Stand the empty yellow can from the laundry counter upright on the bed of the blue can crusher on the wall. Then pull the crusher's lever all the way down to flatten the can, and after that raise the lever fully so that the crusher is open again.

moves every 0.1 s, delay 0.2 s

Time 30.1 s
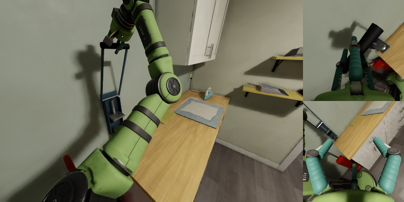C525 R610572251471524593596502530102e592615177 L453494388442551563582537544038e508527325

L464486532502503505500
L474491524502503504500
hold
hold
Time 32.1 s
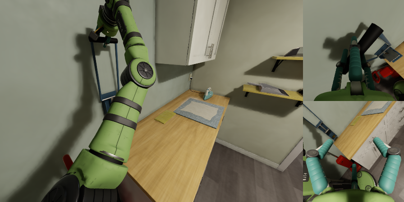C525 R610572251471524593596502529102e592615176 L436488402441547565580539545037e489518329

hold
hold
L498501502500500500500
hold
hold
hold
L499501502
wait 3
L499501502500500500524
hold
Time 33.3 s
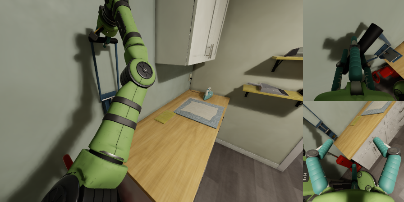C525 R610572251471524593596502529102e592615177 L436488402441547566580539545037e488518329

hold
hold
L501499498500500500504
L504495494500501501500
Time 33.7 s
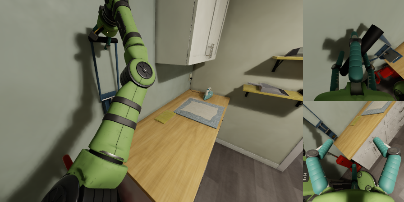C525 R610572251471524593596502529102e592615176 L436488402441547566580539545061e489518329

L508491490500501502513
L517487481
L525483471500500501517
L531481464
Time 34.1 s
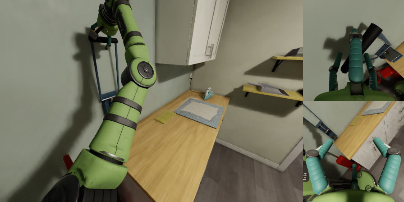C525 R610572251471524593596502529102e592615176 L437486401441546566580540544079e489518329

L533480462500500500508
L527484469
L519488478
L509494489
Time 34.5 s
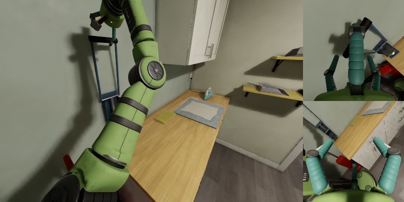C525 R610572251471524593596502529102e592615176 L447480390441545566580541544096e496517325

L503498496
hold
hold
hold
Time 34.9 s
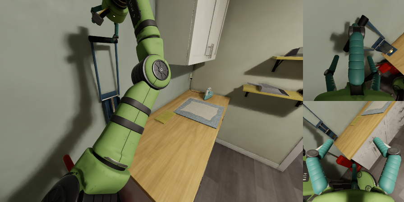C525 R610572251471524593596502529102e592615176 L450478386441546566580540544096e499515322

hold
hold
L500500500
hold
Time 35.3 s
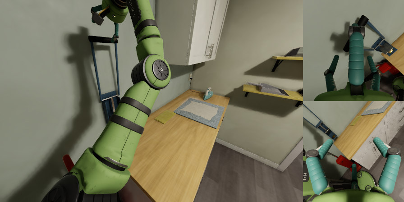C525 R610572251471524593596502529102e592615176 L450478386441546566580541544096e499515322

hold
hold
hold
hold
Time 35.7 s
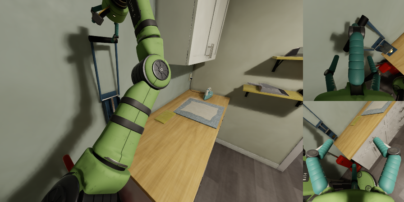C525 R610572251471524593596502529102e592615176 L450478386441546566580541544096e499515322

hold
hold
hold
hold
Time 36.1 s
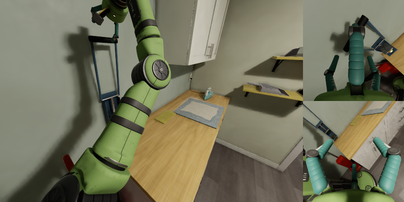C525 R610572251471524593596502529102e592615176 L450478386441546566580541544096e499515322

done
